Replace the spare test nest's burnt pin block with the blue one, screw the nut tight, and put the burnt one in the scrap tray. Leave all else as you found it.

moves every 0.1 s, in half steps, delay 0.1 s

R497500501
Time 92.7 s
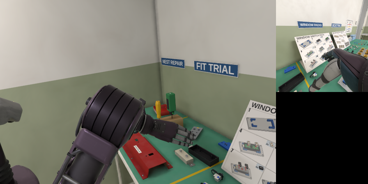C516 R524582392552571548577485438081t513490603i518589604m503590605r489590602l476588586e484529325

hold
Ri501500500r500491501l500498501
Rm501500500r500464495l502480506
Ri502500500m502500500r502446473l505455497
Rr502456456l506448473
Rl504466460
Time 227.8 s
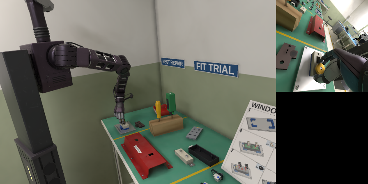C516 R461623525500600501501501400039t512514605i519565606m505565605r492534555l482533550e471530506

R496500500500380500500e486480519
R497500501501382498500e495486508
R497498501501384498500e506490499
R498498499501382498500e511492493
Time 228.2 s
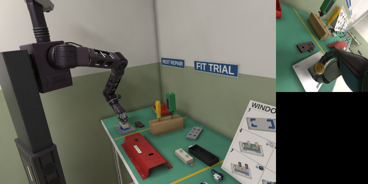C516 R460623525499600500575501434039t512514605i519565606m505565605r492534555l482533550e468526510

R498500499500384500500e527504476
R497500501500400500500e538510462
R497500501502422501500e538514458
R499500502503454499500
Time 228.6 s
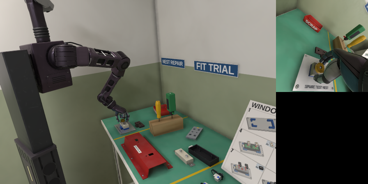C516 R460623525499600499600501506039t512514605i519565606m505565605r492534555l482533550e473526506

hold
hold
R497498501
hold
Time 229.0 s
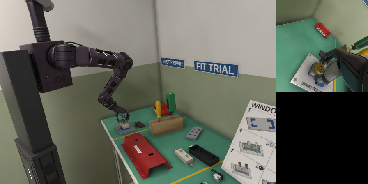C516 R460623525499600500596500527039t512514605i519565606m505565605r492534555l482533550e476526503

R498498499500500500500
Rt500512500i500487500m501488500e504506493
hold
R499500502t500509500i500491500m500491500e507510488
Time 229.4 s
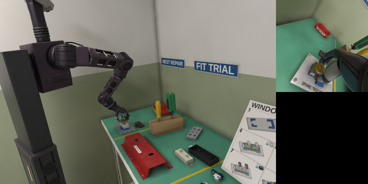C516 R460622525499600500596500526028t512519605i520559606m505560606r492534555l482533550e476526503

Rt501504498i500498498m500499498
Rt501512496i499496497m499497497r500500498l500500498
Rt502518494i499493497m500494496
R497498501500516500500t501517495r500500497
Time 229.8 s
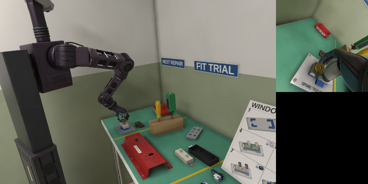C516 R460623525499600500596501527024t513521604i520558605m505558605r492534555l482533549e477528501

R500498500500542500500i499491498m500492498l501500498
R500498500500574500500r500500498e482514514
R500498500498600499500t503516496r500500498l501500498e473502528
R498498499498614499500t503517495r500500498l500500498e469502530
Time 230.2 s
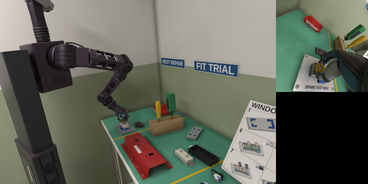C516 R460623525499600500600501491023t511521604i520557605m505557605r492534552l483533547e476530502

R498498499500618500500e478504520
R498498499500618500500r500500498l500500498e487508509
R498498499500618500500e494512501
R498498499500618500500
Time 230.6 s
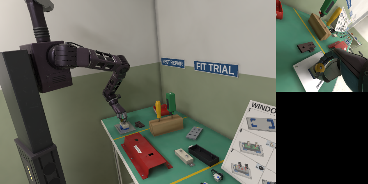C516 R460623525500600501561501421023t512521604i520557605m505557605r492534550l482533545e471530506

R498498499500618500500r499501498l500501499e512518481
R498498499500618500500
R498498499500618500500
R499498497500618500500
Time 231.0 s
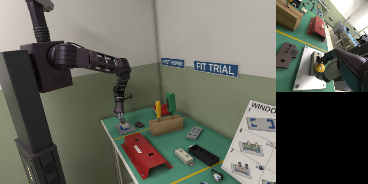C516 R460623525501600500481501402023t512522604i520557605m505557605r491535548l482534543e473534503

R498498499500616500500
R498498499502618501500
R498498499502620501500t504517495r500501499l500501500
R498498499502604501500
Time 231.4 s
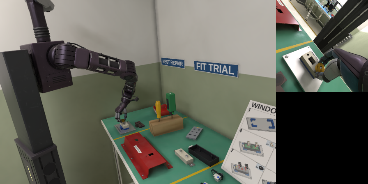C516 R460623525501600500415501447023t511522604i520557605m505557605r491535548l482534543e480537492

R498498499500574500500e530492448
R498498499500548500500
R498498499500538500500
R498498499502538501500
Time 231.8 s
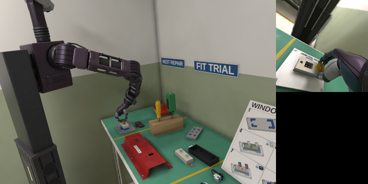C516 R460623525500600499400500494023t512522604i520557605m505557605r491535547l482535543e487536481

R498498499503538499500
R498498499501538498500
R498498499500538500500
R498498499500540500500
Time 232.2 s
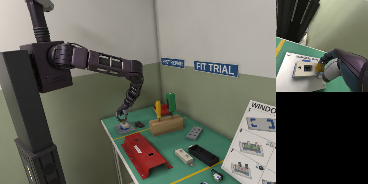C516 R461623525500600500402500521023t512522604i520557605m505557605r491536547l482535543e489536475

R497498498500540500500
R497498498501540498500
R498498499500538500500
R497498501500550500500
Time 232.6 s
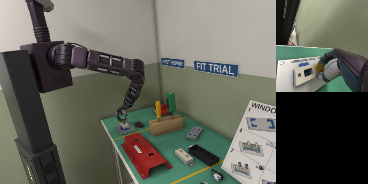C516 R461623525500600499412501548023t512522604i520557605m505557605r491536547l482535543e491534470

R494500501501570498500
R492498502502584501500
R496496500502572501500e500446549
R497496501500554500500
